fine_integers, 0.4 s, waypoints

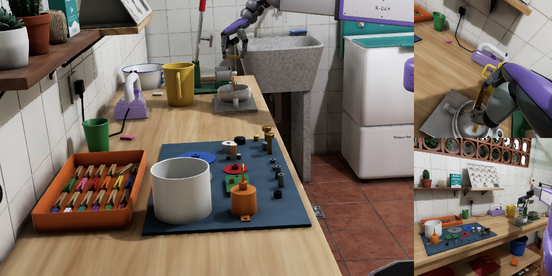R 357 -669 195, 12 15 -98, 87 -49 3, 25, tips 14 15 122, 16 77 123, 7 33 70, -8 29 65, -17 31 56. Base. Camera 1371 894 513, -47 -82 -32, -86 51 -6
35662,-66890,19461,-26404,-15399,-2753,2497,1394,1455,12200,1554,7651,12294,695,3253,6964,-815,2856,6467,-1706,3149,5649,0,0,0

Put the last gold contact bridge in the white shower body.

34511,-68671,9825,-26512,-15351,-2617,989,1526,2590,12010,1590,6523,12183,693,3256,6943,-831,2861,6363,-1657,3125,5755,-5,-3,2
